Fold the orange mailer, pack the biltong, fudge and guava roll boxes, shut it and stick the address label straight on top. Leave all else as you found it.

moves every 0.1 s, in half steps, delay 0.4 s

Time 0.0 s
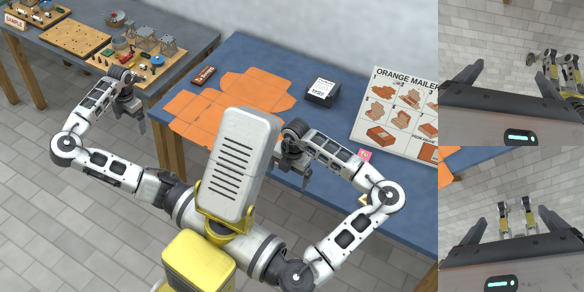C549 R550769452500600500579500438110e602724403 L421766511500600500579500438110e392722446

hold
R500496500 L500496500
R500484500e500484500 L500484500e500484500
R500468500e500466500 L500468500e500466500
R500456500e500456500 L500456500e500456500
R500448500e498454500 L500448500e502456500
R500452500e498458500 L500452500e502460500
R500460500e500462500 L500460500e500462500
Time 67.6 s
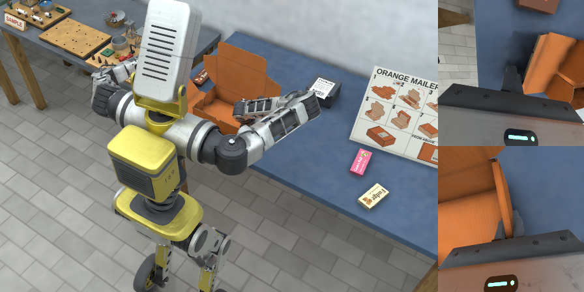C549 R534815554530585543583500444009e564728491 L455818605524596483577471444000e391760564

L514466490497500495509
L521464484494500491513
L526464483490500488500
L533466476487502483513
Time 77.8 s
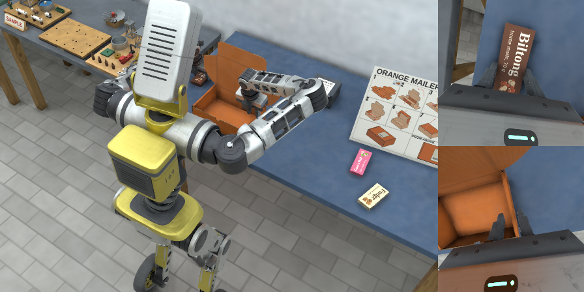C549 R531793549514597520582500443028e566712487 L479817637517594530586500448055e421758568

L500474500
L500442500e483474513
L500418500
L500440500
L500480500
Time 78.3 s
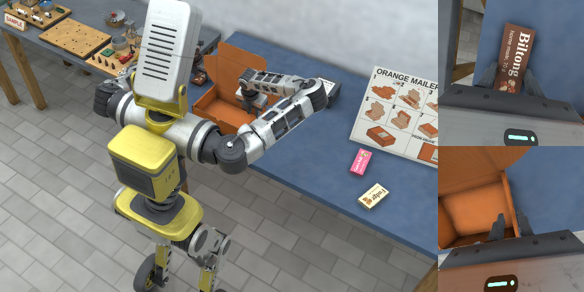C549 R531793549514597520582500443028e566712487 L479817637518594529585500448055e420758568

hold
hold
R539500479500498500540 L477488469
R579502458498498500540 L453476436
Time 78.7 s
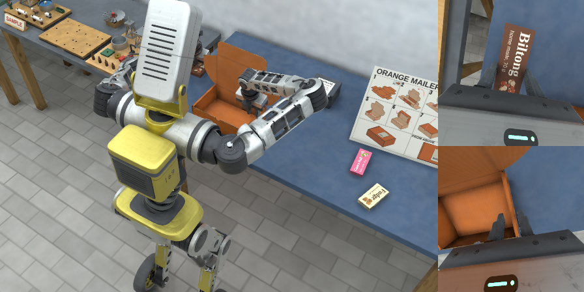C549 R531793549514597520582500443028e566712487 L479803637518594530585500448055e417753570

R595504449498498502532 L442472422
R595504449e538502418 L442472422
R599504450498498502500e533502415 L440474421
R597504450e526506419 L442472420
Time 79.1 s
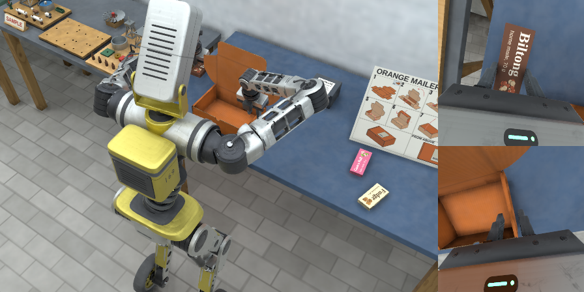C549 R534793548514597520583500444046e568713484 L477803634518594530585500448055e413753570

R597504450498498500500 L454474414
R597504452498498500500 L469476408
R597504450498498500500 L497482408e473492491
R597504450498498502500 L528488410498502500500e508504502
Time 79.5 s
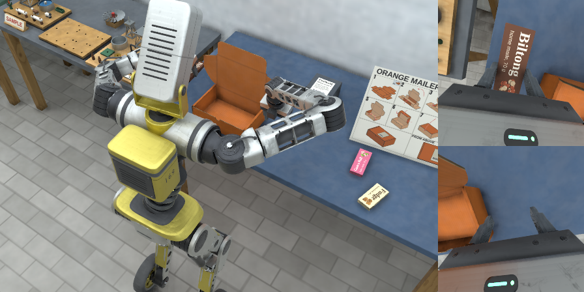C549 R556794537512597519583500445078e577714465 L465796618518594530585500448055e392755567

R599504452498498502500 L556494421498504500500e540516512
R597504452498498500500 L574500433498504500500e568522517
R597504450498498500500e501524455 L583502441500504500500
R597504450498498500500e500524467 L584502443500504500500
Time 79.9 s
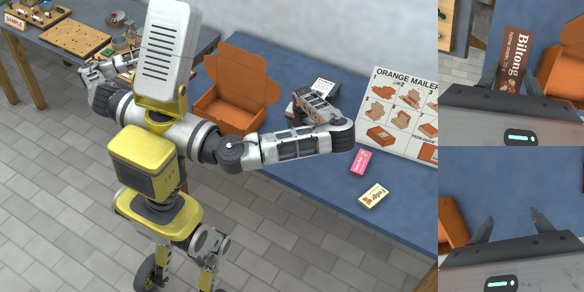C549 R577795526511598518584500446078e580717449 L458791598518594530585500448055e380753563

R597506450498498502500e498512477 L586504445500504500500
R597504452498496500500 L581504448500504500500
R597504450 L552502465
R593502453498498500500 L519500487
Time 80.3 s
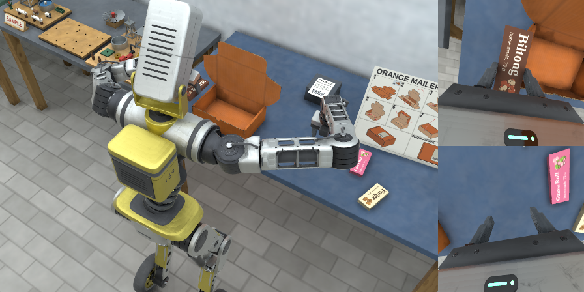C549 R598795515510598517585500448078e581721438 L473791583519594529584500445055e393757566

R559500471
R520500490
hold
hold
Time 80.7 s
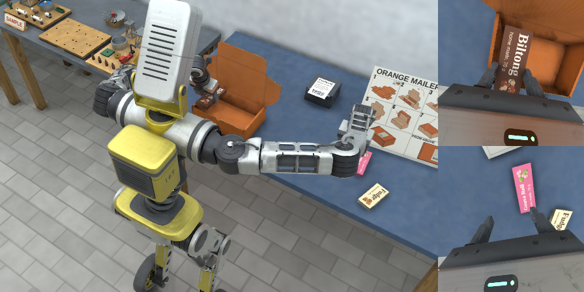C549 R620796504509598516586500450078e581723434 L489792572519594528582500443055e410761567

hold
hold
L511522514
L521548527
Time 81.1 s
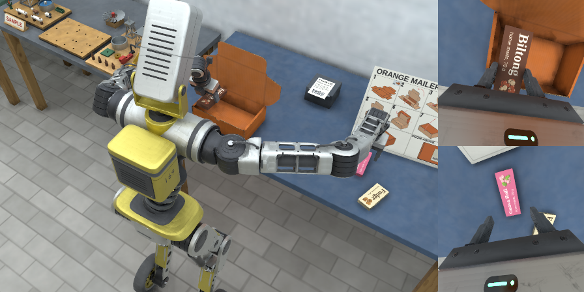C549 R627797500509598515587500450078e581724436 L489792572519594528582500443055e410761567

L518578522
L508594510
L501582504
L502556502
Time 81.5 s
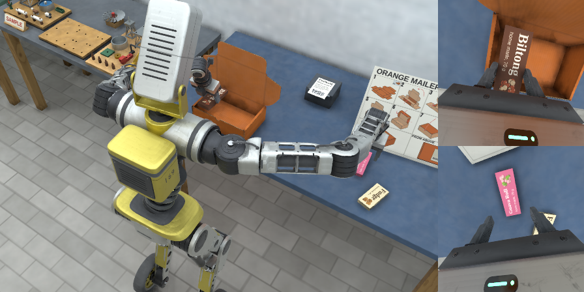C549 R627797500509598515587500450078e581724435 L491795575519594528583500444055e411761567

L500536500
L500524498
L498516498
hold
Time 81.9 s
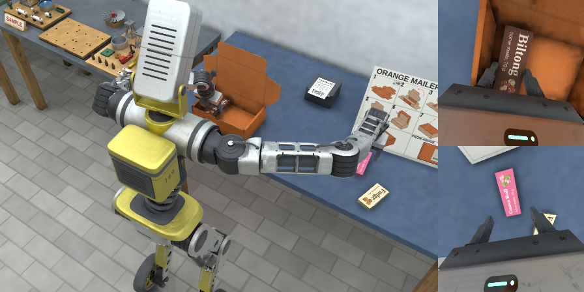C549 R627797500509598515587500450078e581724435 L492812577519594528582500443055e410768563

L498508500
hold
R503506505 L498508500498500502510
R514538523 L498506500498500502507
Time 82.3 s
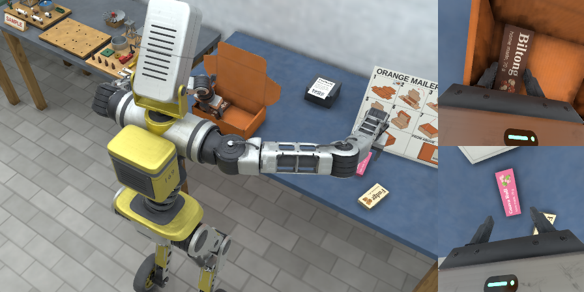C549 R627796500509598515587500450078e581724435 L493816577520593530583500443055e410770562

R523570541 L498502500
R521576539 L502476500498500502500
R514566523e497530557 L500448498e505476515
R506554509 L497422493
R502542502 L489408492
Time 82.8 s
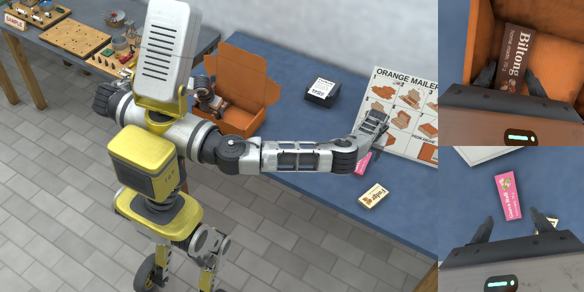C549 R629802503509598515587500450078e581725439 L492817577520594529583500444062e410770562

R500524500 L472408499498500502500
R500508500500500500460 L453418511495500503500
R500500500500500500460 L432436526491500506500
R500500500500500500460 L418450535488500508500
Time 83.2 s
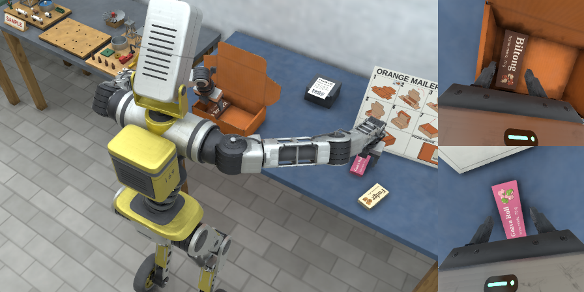C549 R632816508509599515587500450078e581732452 L492804576519594528583500443062e410766564

R500500500500500500490 L411454538490500508500
R500498500500500500490 L411456538490500508500
R500490500500500500490 L413456538488500508500e433448501
R500474500 L417458537488500508500e437440500
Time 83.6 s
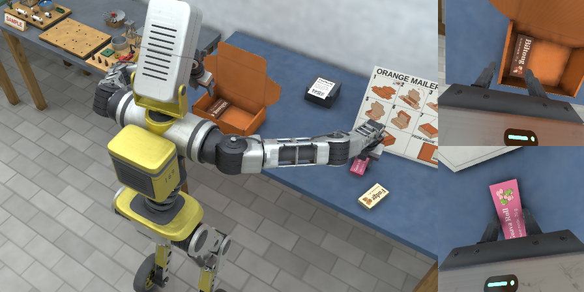C549 R632818508509598515587500450047e580734453 L480787579517596524582500443062e405759568

R500442500 L449472523
R500418500 L482492507
R502442500
R500480500
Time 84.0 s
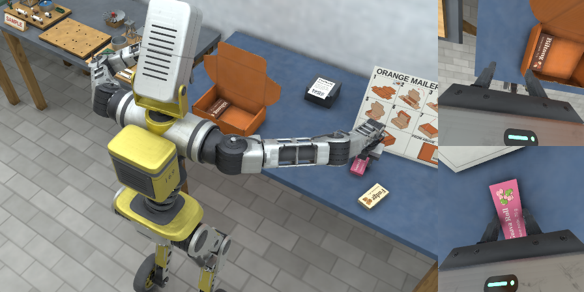C549 R632816508509598515587500450047e580734452 L461777588511598516582500443062e390750568

L502500500
hold
hold
hold
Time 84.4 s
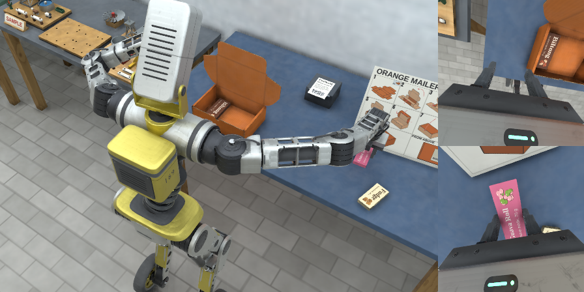C549 R632804508509598515587500450047e581728448 L457775590510598514582500443062e385745568

R464472497
R425444496500502500500e498458435
R410430493
R410434493
R409436495500502502500
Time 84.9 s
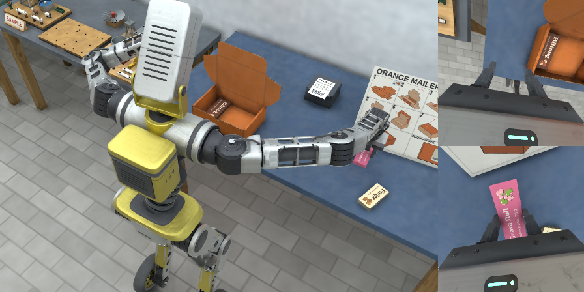C549 R632804508509598515587500450047e581728448 L457775590510598514582500443062e385745568

R407438496
R404444502
R400456509500502502500
R397468519e499482506
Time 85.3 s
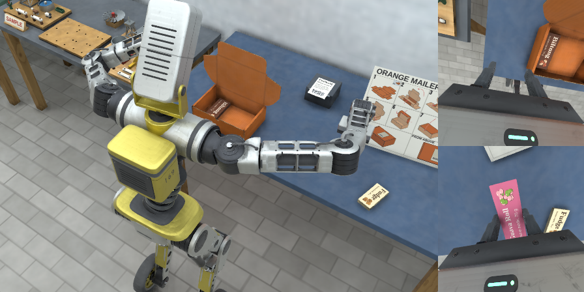C549 R614791506510598515586499449047e580721434 L457775590510598514582500443062e385745568

R393480526
R392490530498502500500
R394498532
R395500537
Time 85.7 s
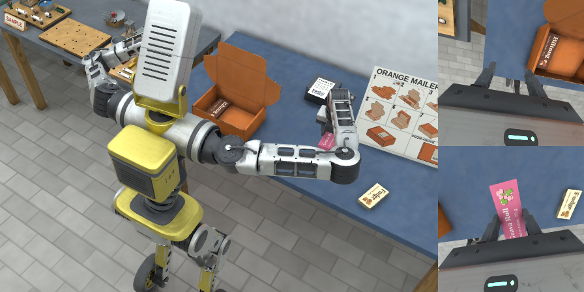C549 R593779507509598515585500448047e579719427 L457775590510598514582500443062e385745568

R395500537502502502500e498472571
R395500537e493468578
R395500537
R397502539
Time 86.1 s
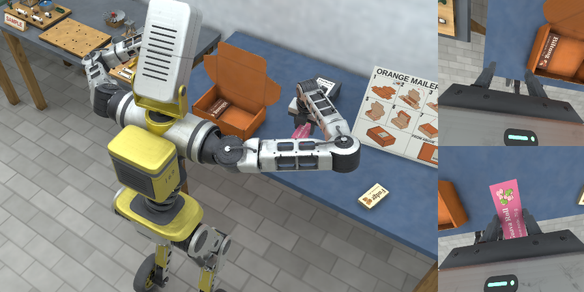C549 R570776513510598514585499447047e580715435 L457775590510598515582500443062e385745568

R402506544500502500500
R413516559e463488607
R425528573500502502500e455498607
R443540583e455514597
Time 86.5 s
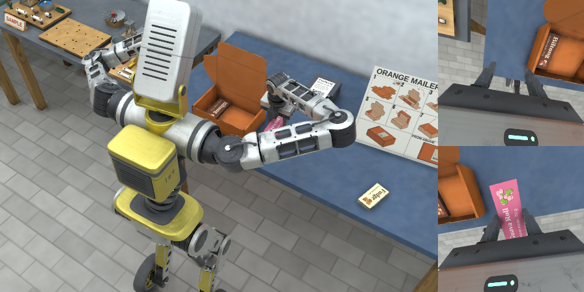C549 R547777521510598515584500446047e578709453 L457775590510598515582500443062e385745568

R462546590502502500500e455526587
R474550593e452534578
R479548588
R489530555
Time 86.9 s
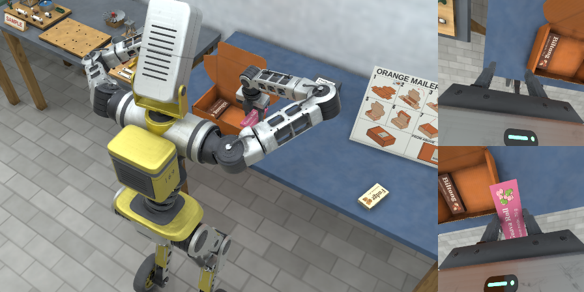C549 R528780534510599514583499445047e570706476 L457775590510598515582500443062e385745568

R498510520502500500500
hold
hold
hold
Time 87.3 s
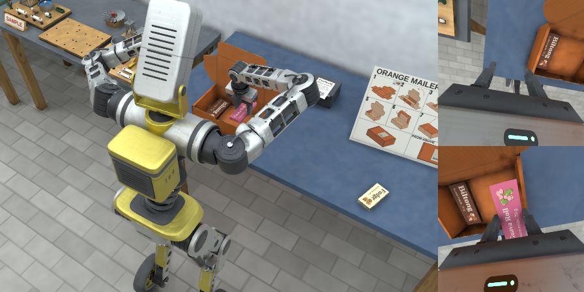C549 R520791553510599513583499444047e560713494 L457775590510598515582500443062e385745568

hold
R504498501
hold
hold
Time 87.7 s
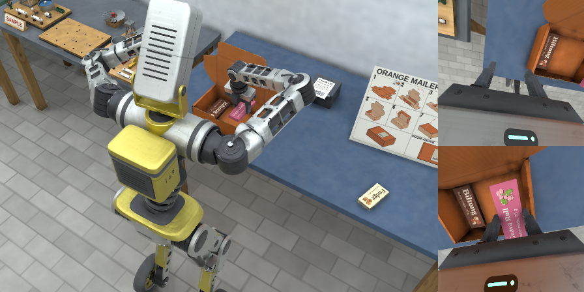C549 R520792556510598514583500444047e559715495 L457775590510598515582500443062e385745568

hold
R511520516
R519546530
R516578523
R508594512e489552516
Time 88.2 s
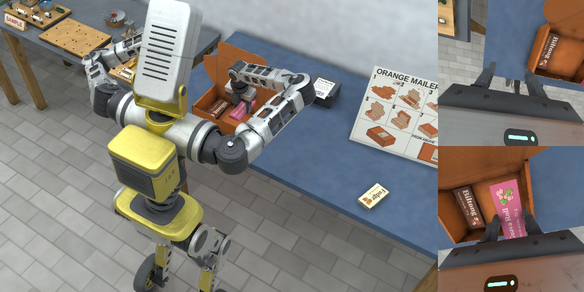C549 R520792556510598514583500444047e559715495 L457775590510598514582500443062e385745568

R503582505e489542512
R502556502e490528510
R500538500e495522503
R500524498e495516505
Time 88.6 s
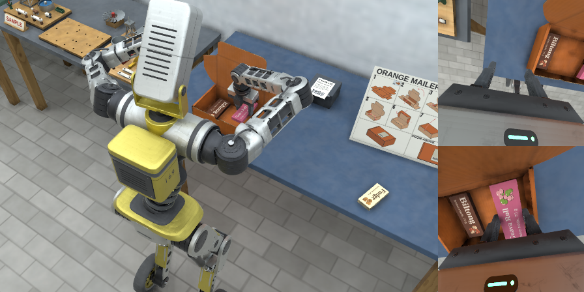C549 R523802560510599514583500444047e557721498 L457775590510598514582500443062e385745568

R500512500
hold
R498500500
hold
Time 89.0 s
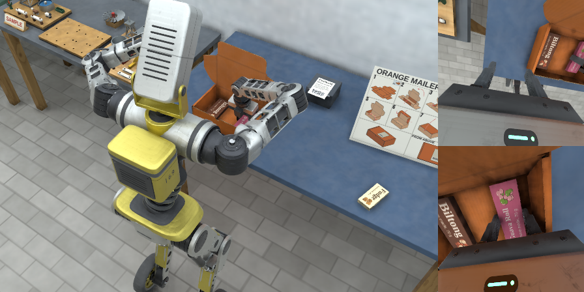C549 R524816561510598514583500444047e555729500 L457775590510598514582500443062e385745568

R500500500500500500510
R500500500500500500507
R500494500
R500474500
R500450500
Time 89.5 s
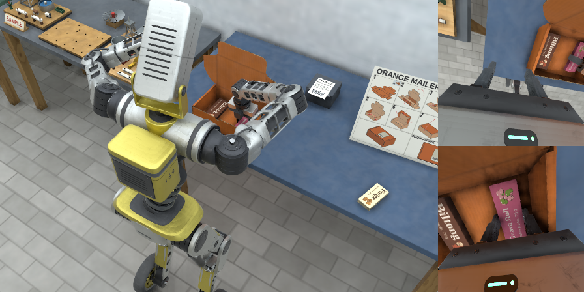C549 R524817561510598514583500444047e555730500 L457775590510598514582500443062e385745568

R497424493
R496408487500502500500
R511412476498504502500e522444472
R530426461497506504500
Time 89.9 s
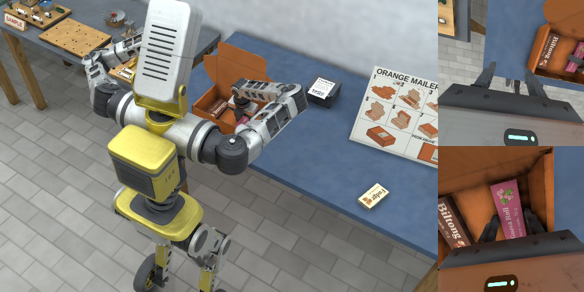C549 R524815561510598514583500444054e555728500 L457775590510598514582500443062e385745568

R553446447495508503500
R569464438495510503528
R576476433495510505500
R578484432495508503500e545490417
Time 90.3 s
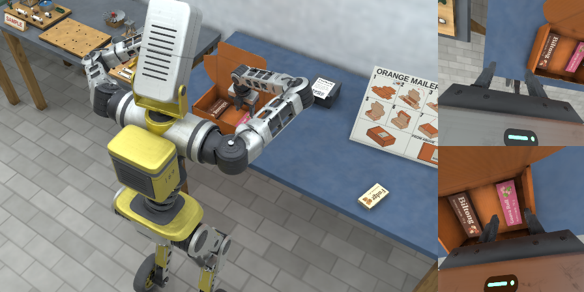C549 R524797558510599514582500443054e559718496 L457775590510598514582500443062e385745568

R578492432496506501500e539492414
R579498430496506501500e533500415
R581500430
R580500432498504502500
